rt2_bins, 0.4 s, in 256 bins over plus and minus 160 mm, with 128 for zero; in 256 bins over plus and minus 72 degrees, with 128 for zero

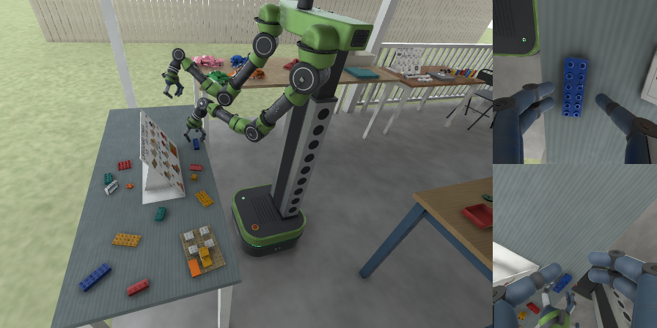R 551 -438 222, 0 0 -100, -76 -65 0, 30, tips 0 -24 130, 12 23 131, -12 23 130. L 467 -221 44, 0 0 -100, 100 -5 0, 54, tips 0 36 146, 12 -35 146, -12 -35 147. Base. Camera 604 980 879, -28 -71 -65, -95 31 8

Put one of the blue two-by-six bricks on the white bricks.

0 128 128 128 128 128 128 193 128 128 128 128 128 128 128 128 128 127 129 114 128 128 128 180 128 124 128 128 131 128 128 131 128 128 128 128
